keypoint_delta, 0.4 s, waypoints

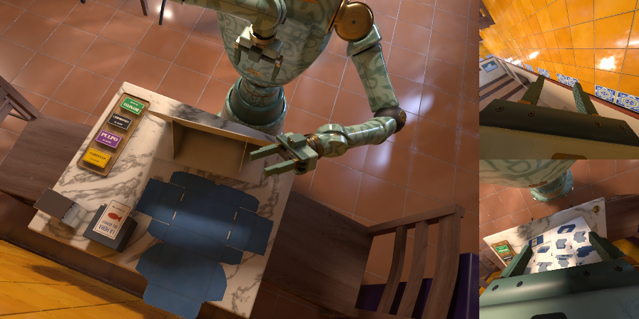R 112 749 623, 0 100 0, 90 0 -43, 110. L 108 665 279, -90 -16 -40, 42 -47 -78, 56. Base. Camera 1857, 8 92 39, 100 -8 0

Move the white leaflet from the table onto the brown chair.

R500500500500500500500500500 L439499498460582543504459566 B500500500
